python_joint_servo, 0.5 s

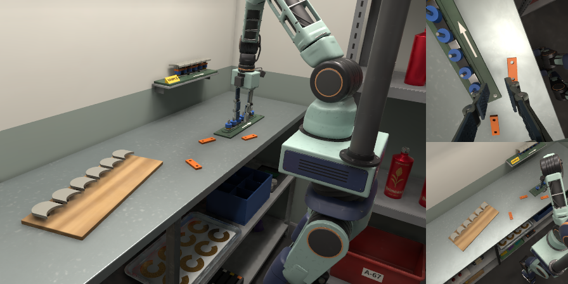R joints 8 41 -36 106 34 44 37, 424 -284 87, 1 0 -100, -99 17 -1, 35. Torso joints 419. Base. Camera -156 963 531, 46 -80 -38, -86 -51 6
arm.servo_j([0.148, 0.714, -0.625, 1.844, 0.591, 0.768, 0.645])
arm.gripper.move(0.035)
torso.move(0.419)
base.move(0.000, 0.000, 0.000)

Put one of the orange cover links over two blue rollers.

arm.servo_j([0.190, 0.721, -0.605, 1.979, 0.681, 0.646, 0.664])
